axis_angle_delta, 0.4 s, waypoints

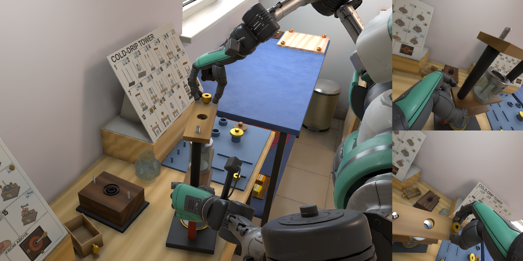R 451 -19 1159, 0 -1 -100, 100 -8 0, 30, tips 15 24 124, 24 69 126, 6 69 125, -10 41 61, -22 40 55. L 419 117 984, 21 -82 -53, -97 -25 0, 35, tips 14 -12 124, 15 -78 125, 6 -45 62, -10 -43 56, -22 -42 51. Base. Camera 186 704 1565, 31 -78 -55, -92 -40 4

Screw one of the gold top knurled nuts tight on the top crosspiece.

right position: 0.2 -0.1 -0.1; rotation: 0.00 0.01 1.00 45.2; gripper: 2.9; thumb: 0.0 0.1 0.0; index: 0.0 0.0 0.0; middle: 0.0 0.0 0.0; ring: 0.0 0.0 0.3; little: 0.1 -0.1 0.5
left position: 0.0 0.0 -0.1; gripper: 1.9; thumb: 0.2 -3.3 -0.7; index: 0.4 3.2 -0.9; middle: 0.0 0.0 0.0; ring: 0.0 0.1 0.0; little: 0.0 0.0 0.0
base: 0.0 0.0 0.0
